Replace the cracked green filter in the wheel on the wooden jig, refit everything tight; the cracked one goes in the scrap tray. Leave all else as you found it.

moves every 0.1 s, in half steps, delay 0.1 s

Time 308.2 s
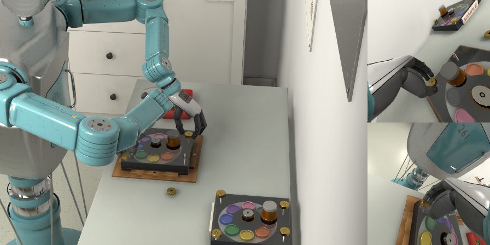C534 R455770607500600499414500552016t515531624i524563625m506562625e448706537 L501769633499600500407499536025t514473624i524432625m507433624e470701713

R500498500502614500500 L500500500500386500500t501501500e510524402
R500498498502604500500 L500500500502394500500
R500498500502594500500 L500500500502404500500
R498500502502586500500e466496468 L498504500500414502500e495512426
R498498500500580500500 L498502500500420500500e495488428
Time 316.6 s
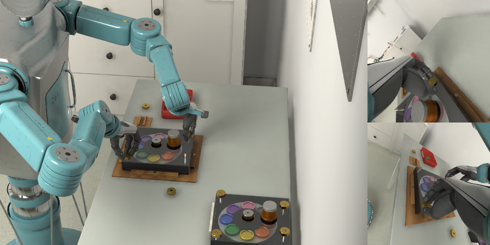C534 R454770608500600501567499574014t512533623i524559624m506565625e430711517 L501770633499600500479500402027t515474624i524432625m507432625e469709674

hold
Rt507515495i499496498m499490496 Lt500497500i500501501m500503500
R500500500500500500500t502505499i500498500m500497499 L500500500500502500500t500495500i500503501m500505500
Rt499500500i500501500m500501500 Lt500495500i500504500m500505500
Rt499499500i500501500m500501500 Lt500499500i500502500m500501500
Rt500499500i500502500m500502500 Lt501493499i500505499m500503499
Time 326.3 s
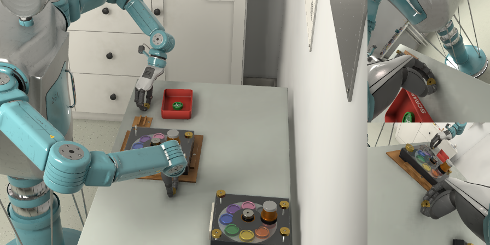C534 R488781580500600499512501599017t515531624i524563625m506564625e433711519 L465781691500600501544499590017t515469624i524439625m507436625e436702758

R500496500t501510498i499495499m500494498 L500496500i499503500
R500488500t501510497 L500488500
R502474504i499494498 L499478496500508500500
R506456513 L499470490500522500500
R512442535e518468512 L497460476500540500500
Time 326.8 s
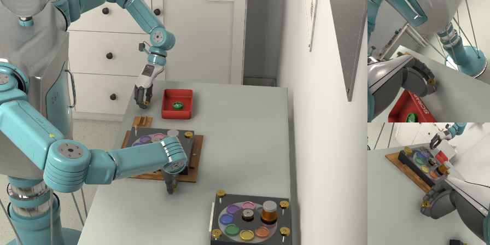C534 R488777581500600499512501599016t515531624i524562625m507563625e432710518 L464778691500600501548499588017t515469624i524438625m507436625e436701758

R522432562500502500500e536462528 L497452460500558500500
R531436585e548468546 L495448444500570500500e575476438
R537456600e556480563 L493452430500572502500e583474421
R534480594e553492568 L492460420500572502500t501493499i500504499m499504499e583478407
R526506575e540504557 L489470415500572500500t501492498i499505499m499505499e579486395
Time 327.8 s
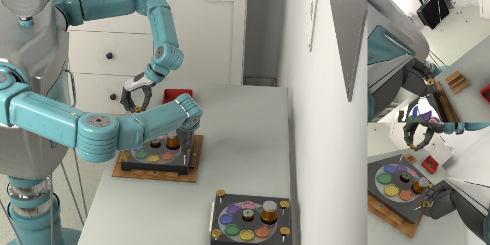C534 R498765609500600499513501599016t515531624i524562625m507563625e448703536 L461762654500600501599500485016t515469624i524439625m506437625e469694715

L493518448498550500500e511510414
L496518470498532500500
hold
Lt501493498i500504499m500504498
L500498502500500498500
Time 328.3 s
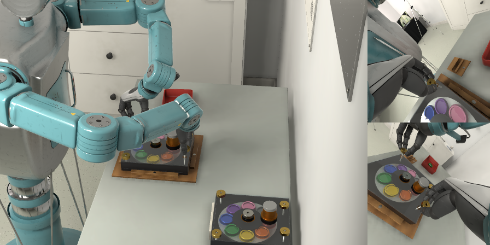C534 R498765609500600499513501599016t515531624i524562625m507563625e448704536 L460765645500600500589500454016t515469624i523439625m506437625e472696696

hold
L500500500
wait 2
R496502499 L500502502
R494506499 L500504502
L500506502
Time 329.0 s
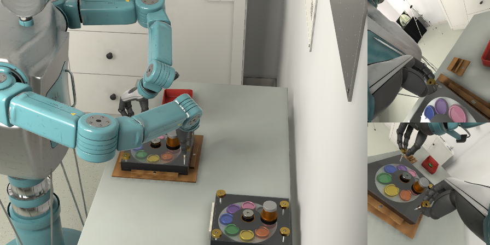C534 R498765608500600499513501599016t515531624i524562625m507563625e448704536 L460765645501600500589499454016t515470624i524440625m506437625e472696696

R498506500 L500506500
R500506500 L500506500
R500508500 L500508500
R500508500 L500510500
R500510500 L500510500
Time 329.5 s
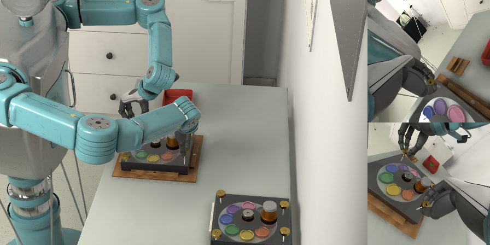C534 R497767608500600499513501599016t515531624i524562625m507563625e447705536 L460767645501600500589499454016t515470624i524440625m506437625e472697696

R500510500t501511497i499496499m499495498 L500508500
R500510500 L500508500
R500508502 L500506500
R500506502 L500504500
hold
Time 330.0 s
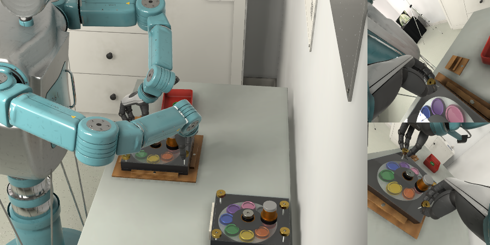C534 R497769608500600499513501599016t515531624i524562625m506563625e447706536 L460769645501600500589499454016t515470624i524440625m506437625e472699696

hold
hold
Rt502515496i500495498m500495498 L502500500500532500500t501491498i499505499m500505498
Ri499494498 L502498500500564500500t502490498e499492460
Rt501516495 L502498498500582500500
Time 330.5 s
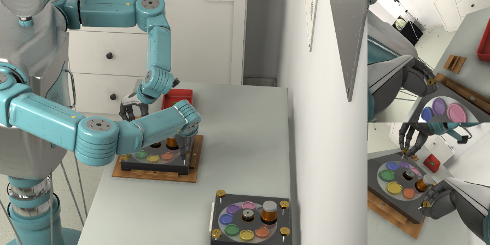C534 R497769608500600499513501599016t515531624i524561625m506562625e447706536 L460769645501600500581499442016t516469624i524440625m506437625e472699694

Ri499495499 L502500498500582500500t501493499i499504499m500504499e496486456
R500502502500502500500 L502500500502552500500t499498499i500502499m500501499
R500502502500508500500 L502498500502514500500t499501500i500500499m500499500
R500502502500534500500t501514496 L502498500500470500500t499502500i500499500m500499500
R500502502498560500500e491450479 L500498500500438500500t500502500i500498500m500498500
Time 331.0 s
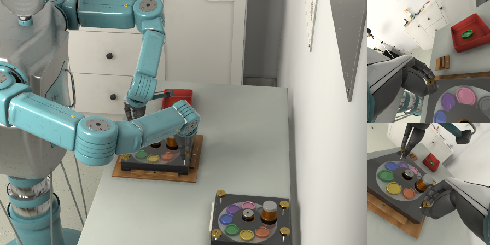C534 R497769608500600499515501599016t515531624i524561625m506563625e447706536 L460769645501600500548500412018t516470624i525439625m507436625e472697686

R500502502500570500500 L500498500500428500500t500503500i500498500m500498500
R500502500502566500500t502513497i499496499m500495499 L500498500500432500500i500497500m500497500e501502540
R498502500502564500500e498484496 L500500500498434500500
R498502502500568500500t502512497e498518496 L500500500500430500500i500497500
R500502502500576500500t502510497i500496499m500496498 L500500500500424500500t500501500i500497500
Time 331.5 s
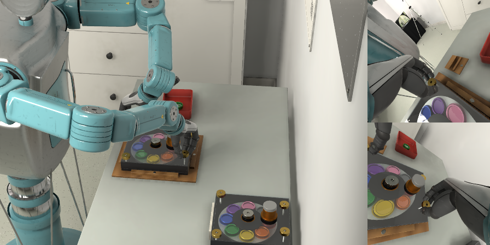C534 R497769608499600499569501572016t514532624i524561625m506563625e446695533 L460769645501600501591499459025t516473624i525435625m507432625e472698695

R502502500500584500500t502508498i500498499m500496499 L500500500500418500500i499497500
R500502500500592500500t502507498m500497499 L498502502498412500500e489500574
R500502502500604500500t502506499e531522557 L500500502498400500500
R502502500500614500500 L500498500500390500500
R502502500498616500500t503507498m499496498e537522588 L500500500500386500500e467484591
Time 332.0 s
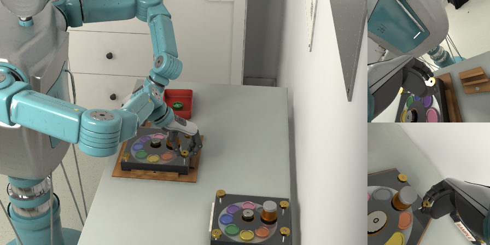C534 R497769609499600501600501498017t514531624i524562625m506564625e449702539 L460769645500600501592499538027t516474624i524432625m507432625e470699713

R500502500498612500500t503508498e532514595 L500500500500388500500
R500502500498602500500t503509498i499497500m500495499 L500500500498398500500
R500500500498590500500t502511497i499496499 L500500500498410500500
R498500500498576500500t502512497i499495499m500494499e510516563 L500500500498424500500
R498502498498564502500t502510497m500495498e509502553 L498498498498436500500e488474514
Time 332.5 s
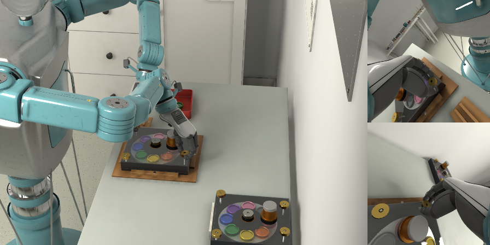C534 R498769609500600501561501420016t515531624i524561625m506564626e456707560 L460769645500600501526499596027t516474624i524432625m507432625e462691731

R498502498500562502500t502508498i499497499m500496498e507490552 L496498499500438502500e488524530
R498502500500566500500t501506498e505488552 L498500498500432502500
R500500500498570500500i500498499m500497499 L502500500500428500500t500499500
R500502500500572500500i500497499 L502500498500426498500t500494499i500503499m500502499
R498502500500560500500t500504499i500498499m500498499 L504502499498436498500t500496500i500504500m500504500
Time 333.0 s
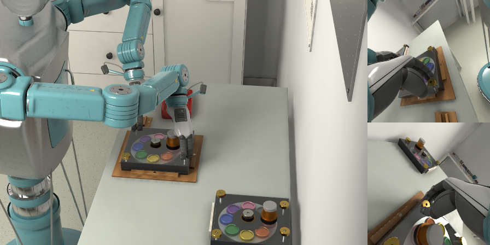C534 R498769609500600500505500400017t516531624i524562625m506564625e457707574 L459769645498600501468498595027t516473624i524432625m507432625e459696736

R498502500500532500500t500501500i499500500m500499500 L502500498498466498500t499496500i500504500m500504500
R498500500500496500500t500499500i499501500m500501500e502492498 L502500500500502500500t500502500i500503500m500504500
R498498500500462500500t500499500i500502500m500502500 L500500498500536500500t500498499i500499500m499500500
R500498500500440502500t500498500i500502500m500502500 L500502500500560500500t501493498i500501499m500501499
R500498500500430502500t500498500i500502500m500503500 L498500500500570500500t501487496i499504498m500504498
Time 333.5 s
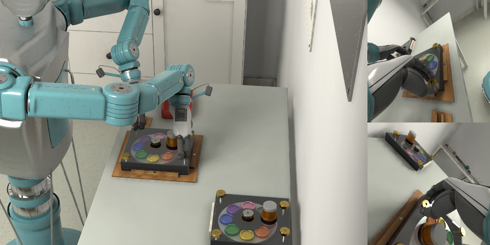C534 R498769609500600500501500400021t516529624i524564625m507565625e457707577 L459769645499600500463499593021t515472624i524435625m506436625e458701737

R502498498500428500500t500497500i500503500m500503500 L500498500500572500500t501485496i499506498m500505498
R500500498500432500500i500503500e497476448 L502498498500566500500
R500500498500436500500t500498500 L504498498500562500500t500488497m500505498e512504480
R500500500500432500500 L502498498500570500500e509548493
R502500500500420500500t499499500 L500500500498582500500
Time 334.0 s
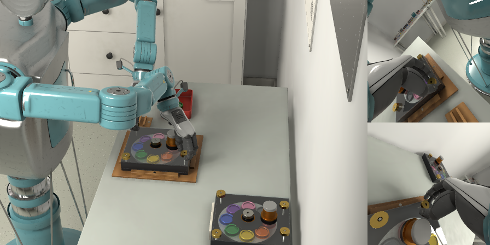C534 R498769608500600500559500419027t516526624i524568625m507569625e457702565 L460769645500600501522499598016t517468624i523436624m506437624e461691733

R502500500502406500500e485472427 L500498498500596500500t498488496i499507498
R500500498502396502500 L500498498500608502500
R498500498500388502500e469476411 L500498498500616502500
R500500498500384500500 L498498498500618500500
R500498500502390500500e465478432 L498498498500612500500e526502402
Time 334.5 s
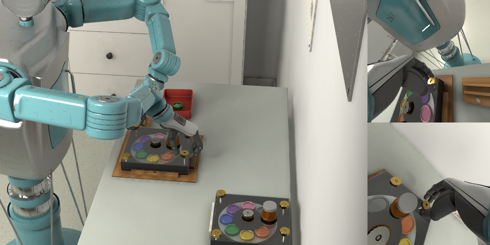C534 R498769609499600499600501497028t515526624i524569625m507569625e453696546 L460769645500600500591500542016t517468624i523436624m506437624e467701720

R500500498502402500500 L498498498502600500500
R500498500502418500500 L498498500502586500500
R502500498500430502500 L498498500502574500500e508496436
R502500500500436500500 L498498500502566500500e505482445
R502498502502442500500 L498498500502560500500
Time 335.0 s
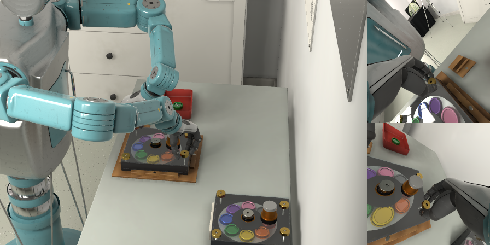C534 R497769608499600499573502569028t515526624i524569625m507569625e447690535 L460769645500600500594500465016t517468624i523436624m506437624e472702700

R502498500502444500500e497538488 L498498500502556500500
R500500500500442500500m500499500e496578484 L498498502502560498500
R500504498498430500500t500505499i499497499m500497499e500592498 L498498502502570498500
R498502500500426500500t500503500i500496500m500496500 L498498502502574500500t498490497i500504499m500504499
R498500502502450500500t500504500i500496500m500495500 L500498502502550500500t499497499i500501500m500501500
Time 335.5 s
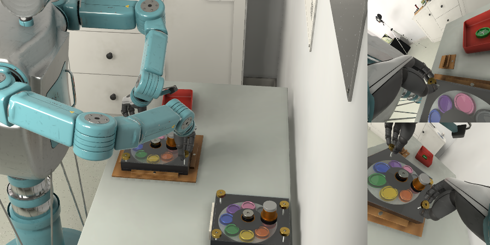C534 R498769608499600499525502597024t515528624i524567625m507567625e447701534 L460769645501600500560499420016t517468624i523437624m506437624e472699689

R498500502502486498500t500503500i500497500m500496500 L500498502500514500500t500501500i500499500m500499500e499494492
R500500500500532498500t500502500i499500500m500500499 L500498502500468498500t500501500i500499500m500499500
R502500500498566500500t500506498i499499499m500499499e491448479 L500496502500434498500t500501500i500498500m500498500
R500500500500574500500t501508498i500498499m500497499 L500498502500426500500t500501500
R498500500502568500500t501509498i500497499m499496499e495456493 L500500502500432502500e501506538
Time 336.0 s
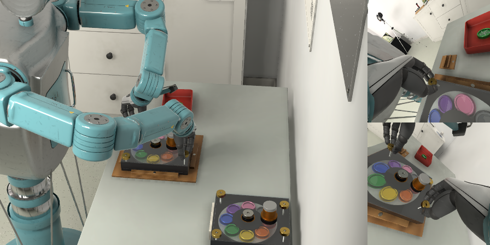C534 R498769608499600499540502592019t515530624i523564625m507564625e447701534 L460769645501600500572499431021t516471624i524434625m506435625e472699689

R496500502500566500500t502510497i500495499m499495498e493500489 L500500500500434500500i500501500
R498500502500570502500t503511497i499495499e495532493 L500500500500430500500
R500500502500578500500t503511497i499495499m500494498 L500500500500424500500t500502500i500499500m500499500
R500498502500586500500t503512497i499493499m500493498 L500500500500418500500m500498500
R500498502500594498500i499493498 L498500502500408500500e487500576
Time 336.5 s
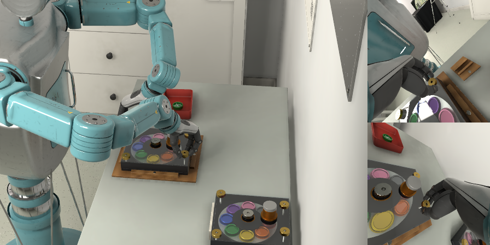C534 R497770608499600499587501550016t514532624i524563625m506563624e446700532 L460769645501600501599499488023t516472624i524434625m506434625e472700702

R500500502500606500500t503513496i499493498m500493497 L500500502500396500500t499502500i500499500
R500500502500616500500e536524576 L500500502500388500500e472488596
R500500500500618500500e538518592 L500500502498386500500i500499501m500499501
R500498500498612500500e532512595 L500500500498390500500
R500498500498602500500 L500500500500400500500
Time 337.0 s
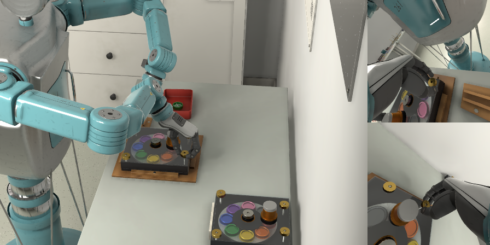C534 R498770608499600501590501457016t514531624i524562625m506562624e453707547 L460769645500600501566499575027t515474624i524432625m507432625e466698724

R500498500498590500500e516518577 L500500500500412500500
R498500500498578500500e513502567 L500498500498426500500
R498500500498570502500e512480561 L498498500498434500500e485500526
R498498500500568502500e510474559 L498500500500434500500e482546535
R500498500500572500500e505484556 L500502500500428500500i500502500m500502500
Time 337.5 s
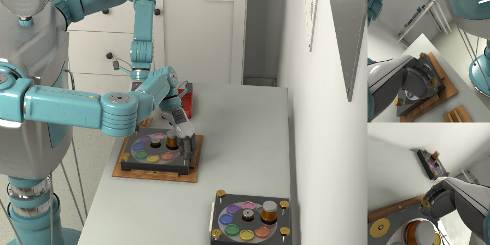C534 R498770608500600501544501410015t515531624i524562625m506562624e457707566 L460769645499600501507499600028t515474624i524432626m507432626e460691734

R500498500500572500500 L502500498500426500500t500499500m500502499
R500500500500570500500t503512496m500494498 L502502498498426498500t500494499i500504499m500504499
R498500500500550502500t501506498i499497499m500497499 L504500498498448498500t500498501i500504500m500504500
Rt500499500i500501500m500501500 Lt500497501i500504500m500504501
Ri500501500 Lt500501500i499500500m500499500
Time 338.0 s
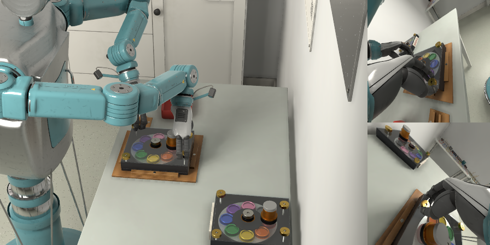C534 R498770608500600501484501401017t515531624i524563625m506562625e457708579 L460769645499600500448499586021t515472624i524436626m506436625e458705737

Rt500499500i500502500m500502500 Lt500495499i499502499m500501499
Rt500498500i500502500m500502500 Lt501489497i499505498m500504498
R500500500t500497500i500503500m500503500 Lt501486496i499507498m500506498
hold
R502500500500492500500i500501500m500502500 L500500500500508500500t501486496i499508498m499506498
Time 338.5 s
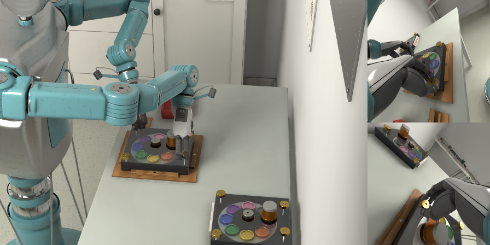C534 R497769609500600501485501401024t515527624i524567625m506565625e457708579 L460769645499600500448499586017t515470624i523438625m507438624e458705737

R502498500500468500500t500499500i500501500m500502500 L500500500500532500500
R500498500500444498500e503478463 L500500500500556500500
R498498498500430500500t500499500 L500500500500570500500
R500498498500428500500 L500500500500572500500
R500500500500430500500 L502500500500570500500
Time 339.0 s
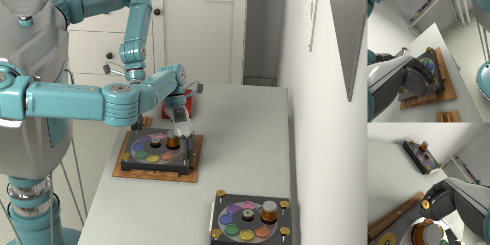C534 R497769608500600501525501403027t515526624i524568625m506568625e458705572 L459769645499600500487499599016t515469624i524438625m506439624e458698737

R500500500500432500500 L502500500502568500500e515496476
R500500500500426500500e495474446 L502500500502574500500
R502500500500418500500 L500500500500586500500
R502500500500406500500 L500500500500598502500
R500500500500394502500e475472416 L500500500500608502500t498488496m501504498
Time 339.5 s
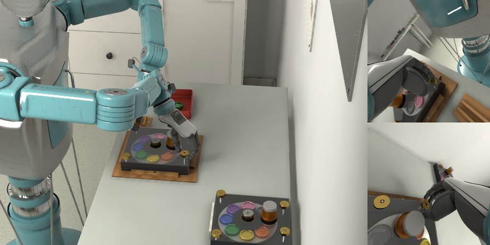C534 R498769609500600500581500442027t515526624i524568625m506568625e457699558 L460769645500600501552499585015t517469624i524438625m506439624e462697731

R500500498500386502500 L498500500500616500500
R500500498502384500500e463476418 L498500500500618500500e532512401
R500500498502392500500 L500500500502610500500
R500498500502404500500 L500500500502600500500e517498413
R502500500500418502500 L500500500502586500500
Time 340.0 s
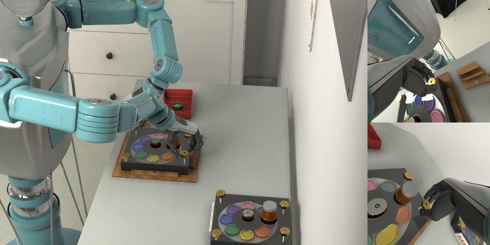C534 R497769608499600499593501537027t515526624i524568625m506568625e449693538 L460769645500600500600500504016t516469624i524438625m507439624e470702710

R504500499500430502500 L500498500502572500500e507488441
R504500499502438500500 L500500502502564500500e504484449
R502498500502442498500e499510496 L500500502502560498500
R502498500500444498500e496554482 L500498500500558498500
R500502500500440500500m500501500e496586484 L500500500500560500500
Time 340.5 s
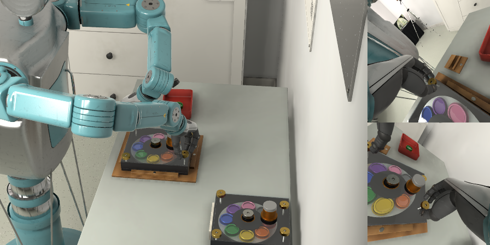C534 R498769608500600499557501582027t515526624i524568625m506568625e447688536 L460769645501600500584499445016t515469624i524438625m507438624e472700694

R500502500500430500500t501503500i499498500m500499500e500590500 L500500500500570500500
R498504500500428500500t500502500i500498500 L500500500502572500500t500491498i499506499m500504499
R498502502502452500500t500504500i500496500m500496500 L500500500502546500500t500497500i500502500m500501500
R500500502500490500500i500496500 L500500500500508498500t500501500i500499500m500499500
R500500500498532500500t500498500i500496500m500496500 L500498500500466498500t500501500i500499500m500499500e502500514
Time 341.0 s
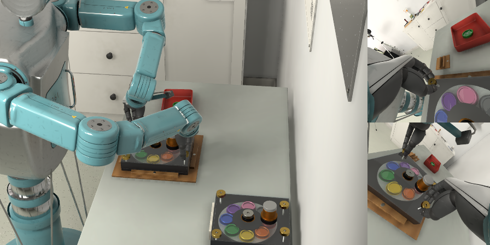C534 R497769609499600500511500599022t515528624i524565625m506565625e448706536 L460769645501600500547500412017t515470624i524437626m507438625e472699686

R502500498498562500500t500501500i499500500m500501500 L500498500500436500500t500502499i500498499m500498499
R500500500500572498500t501507498i499498499m500499499 L502498500500426500500t500502500i500498500m500497500
R500500500502570498500t501514496i499496498m500496498 L500500502498430500500t500503500i500497500m500497500e501504542
R496500502502568500500t501514496i499494498m500495498e495492493 L500500502498432500500t500501500
R498500502500572502500t502513497m500495499e495528495 L500500500500428500500t500501500i500498500m500498500
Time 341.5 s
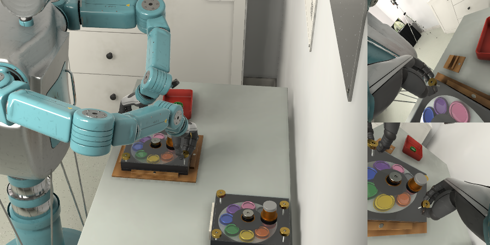C534 R498770608500600499560501580017t514531623i523563625m506563624e446697533 L460769645501600500586499449024t515473624i524434626m507434625e472700693

R500498502500580502500i499494499 L500500500500422500500
R502498502502586500500t504513497 L498500500500418500500t501501501i500499500
R502500502500594498500i499492498m500494498 L500500502498410500500e487502576
R502500502500606498500t504514496m500494498 L500500500498398500500m500499501
R500500502500614500500e536524578 L500500502500388500500t500501500e472490596
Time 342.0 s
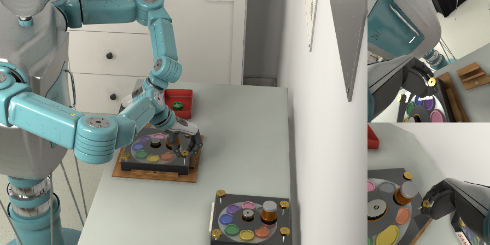C534 R497770608499600500596501526017t514531624i523563625m506563624e447704535 L460769645501600501599499513027t515474625i524432626m507432625e470701709

R500500502500618500500e538514592 L500500502500384500500
R500498500498612500500 L500500502498390500500
R500498500498602500500e525518588 L500500502498402500500e469466556
R500500500498590502500e518512578 L500500500500412500500
R500500500498580502500e515492569 L500498498500422500500e483464522
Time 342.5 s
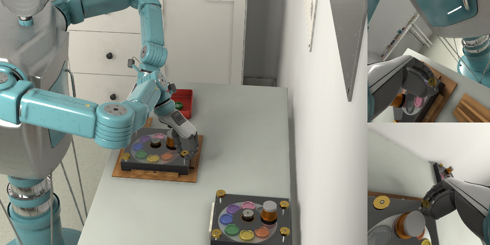C534 R498770609500600501570501429017t514531624i523562625m506563625e455709556 L460769645500600502537498593028t515475625i524432626m507431626e462695730

R498500500498572502500e512482563 L498498498498430502500e482510531
R498500500498570500500e508478560 L498500500498432502500e480550537
R500500500500572500500e505490556 L500502500500428500500t500497500i500502500m500503500
R500498500500574500500 L502502500500426498500t500495499i499503499m500502499
R498500500500570502500t503512497i499494498 L504502498498428498500t500498500i500502500m500502500
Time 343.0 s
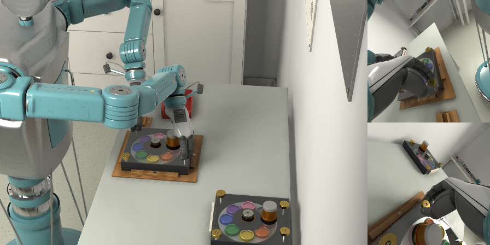C534 R498770609500600501518501402016t515531624i523562625m506562624e458706572 L459769645498600501480498598027t515474625i524432626m507432626e458699737

R498500500500546500500t501505499i500497499m500498499 L504500498498450498500t500498500i500502500m500502500
R498500500500516500500t499500500i500501500m500501500 L502498498498482498500t500496499m500502499
R500498498500480500500t499499500 L500500500500520500500t500499500m500501500
R500498500500450500500t500498500i500502500m500502500 L500502500502550500500t500498500i500501500m500501500
R500498500500434500500t500498500i500502500m500503500e502476455 L500500500500566500500t501493498i499504499m500503499
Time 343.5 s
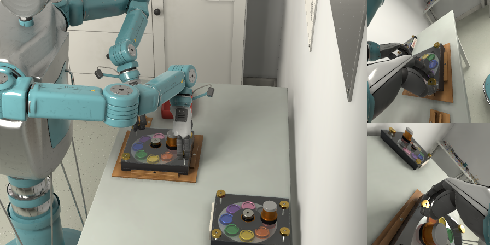C534 R498769608500600501495501400020t515529624i524564625m506563625e457709578 L459769645499600500458499591021t515471624i524435625m507435625e457705738

R500498500500428500500t500497500i500503500m500503500 L500500500500572502500t501488497i499506498m499506498
R500498500500428500500 L502498500500572500500t501486496i499507498m499507498
R500500500500430500500m500501500 L504498498500570500500e515478478
R500500498500426500500i500501500m500501501 L504498499500574500500t499487496m500507498
R500500500500418500500t501499500m500501501e490474439 L502498500500582500500
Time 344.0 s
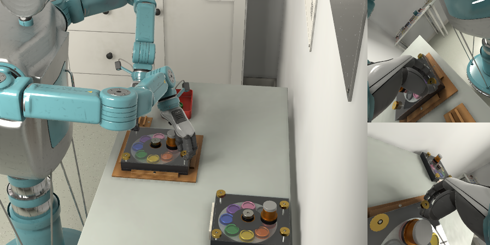C534 R498769609500600500556500417026t514526624i524568625m506567625e457703566 L459769645499600501519499598016t517468624i524438625m506437625e460694734

R502502498500408502500m500501500 L502500498500594500500i499507498
R502500500500398502500e478472418 L500500498500606500500
R500500500500390500500 L500498498500614502500
R500500500502384500500e465476416 L500498498500618502500
R500500498502388502500 L500498498500614500500
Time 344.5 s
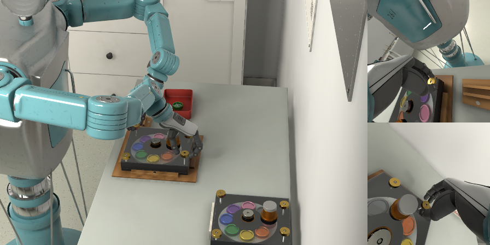C534 R497769609499600499600501493027t515526624i524568625m506568625e453697547 L460769645500600501589500546016t517468624i524438625m506437625e467701721

R500498498502400500500 L498498498500604500500t497488496i499506498
R500500498502414500500e483474474 L498498498502588500500e515496424
R502500500500428500500 L498498498502576500500
R502498500500436500500 L500498500502568498500e505482443
R502498500500440500500e500494502 L500498500502562498500
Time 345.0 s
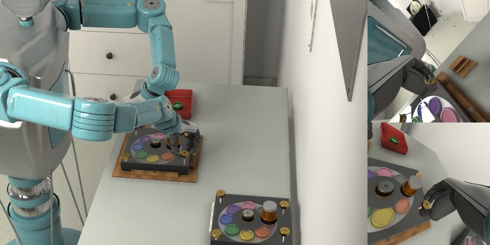C534 R497769608499600499574501567027t515526624i524568625m506568625e447690536 L460769645500600500594500467016t517468624i524438625m506437625e472703700

R504498499502444500500e499532492 L498498500502558498500
R502502500500444500500t500502500i500498500m500498500e496572484 L498498500502558500500
R500502500500432500500t500504500m500499500e497592492 L500498500500568500500
R498502498500424500500t500502500i500498500m500499500 L498498500500576500500t497489497i499504499m500505498
R498502500502444500500t500504500i500495500m500496500 L498498500502554500500t499496499i500502500m500502499e498490472
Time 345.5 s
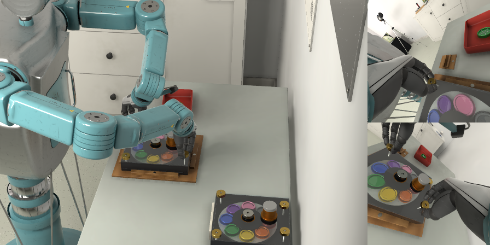C534 R498769608499600499528501596024t515528624i524566625m506567625e447700534 L460769645501600499562499421016t516468624i524438625m506437625e472700690

Lt500501500i500499500m500499500
Rt499500500i500499500m500499500 Lm500499500
Rt500505498i500499499m500500499 Lt500501500i500498500m500498500
Rt501511497i499496499m500498499 L500500500t500502500i500498500m500498500
Rt501516495i499494498m500495498 Lt500503500i500497500m500497500
hold
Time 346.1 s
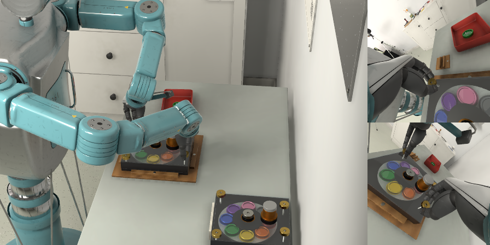C534 R498770608500600499511501599019t515529624i524562625m506564624e448706537 L460769645501600500548500412021t516471624i524436625m506435625e472698686

Rt501515496i499493498m500495499 Lt499502500i500498500m500498500
R500500502500512500500 L500500502500488500500i500498500
R500500502498544500500 L500498502500456500500
R500500502498570500500e492442481 L502498500500430498500
R500500502502572500500 L500498500500428500500
